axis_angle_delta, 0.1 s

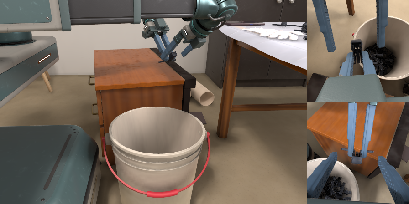R 555 223 502, -37 63 -68, 86 51 0, 80. L 540 245 489, 34 -59 -73, -87 -50 0, 17. Camera 421 -560 676, 7 91 -41, 100 -8 1

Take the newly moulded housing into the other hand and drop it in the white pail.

right position: 0.0 0.0 0.0
left position: 0.4 -0.7 0.1; rotation: -0.46 0.20 0.86 0.2; gripper: 1.4
